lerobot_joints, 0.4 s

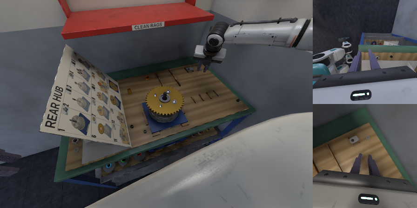R joints 111 65 -123 92 70 -66 -105, 555 -503 103, 35 -32 -88, -67 -74 1, 25. L joints 88 78 -80 123 98 -92 -38, 360 314 144, 1 -10 -99, 100 10 0, 27. Torso joints 338. Base. Head -24 52. Camera 139 -31 500, 57 -25 -79, -40 -92 0
{"right_j1.pos": 110.7, "right_j2.pos": 65.1, "right_j3.pos": -123.5, "right_j4.pos": 91.9, "right_j5.pos": 69.7, "right_j6.pos": -65.8, "right_j7.pos": -105.1, "right_grip.pos": 19, "left_j1.pos": 88.0, "left_j2.pos": 77.7, "left_j3.pos": -79.9, "left_j4.pos": 123.1, "left_j5.pos": 97.8, "left_j6.pos": -92.4, "left_j7.pos": -38.5, "left_grip.pos": 21, "t1.pos": 338.2, "forward.pos": 0.0, "left.pos": 0.0, "turn_left.pos": 0.0, "pan.pos": -23.8, "tilt.pos": 51.8}

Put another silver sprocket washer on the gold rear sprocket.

{"right_j1.pos": 99.0, "right_j2.pos": 58.2, "right_j3.pos": -120.6, "right_j4.pos": 65.5, "right_j5.pos": 80.4, "right_j6.pos": -49.7, "right_j7.pos": -129.7, "right_grip.pos": 26, "left_j1.pos": 88.0, "left_j2.pos": 77.7, "left_j3.pos": -79.9, "left_j4.pos": 123.1, "left_j5.pos": 97.8, "left_j6.pos": -92.4, "left_j7.pos": -38.4, "left_grip.pos": 21, "t1.pos": 338.2, "forward.pos": 0.2, "left.pos": 0.1, "turn_left.pos": 0.0, "pan.pos": -23.7, "tilt.pos": 51.8}
